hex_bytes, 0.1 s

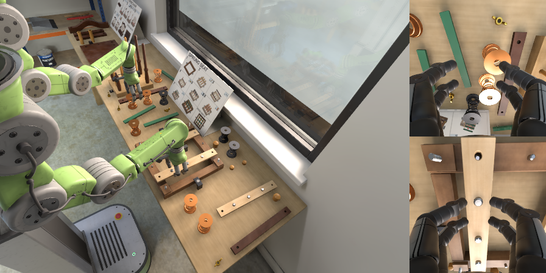R -49 850 544, 0 100 0, -56 0 83, 33, tips 19 -23 146, 18 26 146, -18 25 146, -18 -24 146. L -315 798 976, 0 100 0, -55 0 83, 66, tips 18 41 147, 18 -41 147, -18 -41 147, -18 41 147. Base. Camera 911, 7 75 66, 100 -9 0

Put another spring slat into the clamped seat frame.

7FF80081F800800800DAA8008008008008008008008008008008008008008008008008008007A0800800800800800800800800800800800800800800800
